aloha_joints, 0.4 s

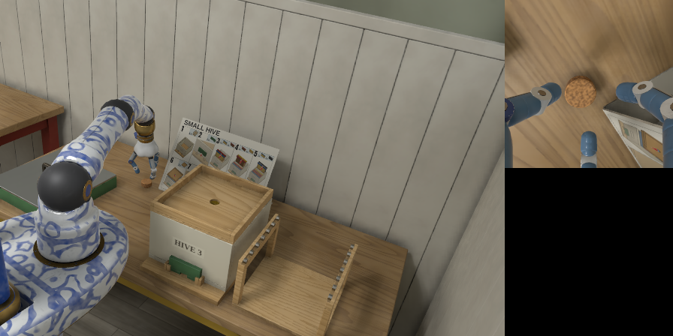R joints -27 78 3 41 -7 54 85, 655 312 793, 14 3 -99, 60 -80 6, 62, tips 0 -39 147, 34 19 147, -34 20 146. Torso joints 572. Base. Camera -468 -742 1714, 77 41 -49, 53 -84 14
[-0.477, 1.364, 0.060, 0.712, -0.122, 0.935, 1.477, 0.44, 0.000, -0.039, 0.147, 0.034, 0.019, 0.147, -0.034, 0.020, 0.146, 0.572, 0.000, 0.000, 0.000]

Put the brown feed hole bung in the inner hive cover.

[-0.479, 1.374, 0.057, 0.715, -0.123, 0.917, 1.478, 0.41, 0.000, -0.037, 0.147, 0.031, 0.018, 0.147, -0.032, 0.019, 0.146, 0.572, 0.000, 0.000, 0.000]
